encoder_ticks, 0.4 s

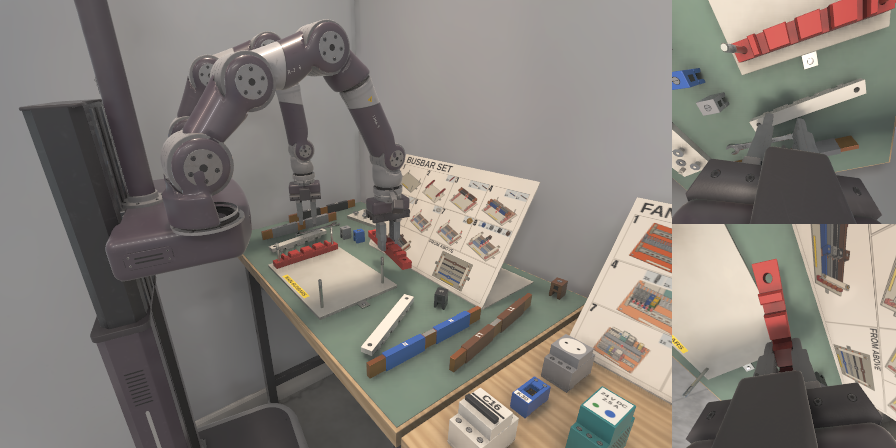R joints -8 39 21 92 1 27 -78, 472 -126 960, 1 1 -100, 100 -7 1, 23. L joints 0 27 33 113 4 8 -112, 358 187 939, 0 -1 -100, -95 31 0, 30. Torso joints 813. Base. Camera 60 -855 1361, 33 87 -38, 93 -37 -6
1952,2492,2291,3092,2059,2356,1158,23,2048,2354,2421,3332,2091,2135,779,30,813,0,0,2048

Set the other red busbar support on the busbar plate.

1997,2330,2355,3286,2052,2272,1601,0,2200,2404,2380,3249,2048,2208,1168,30,813,0,0,2048
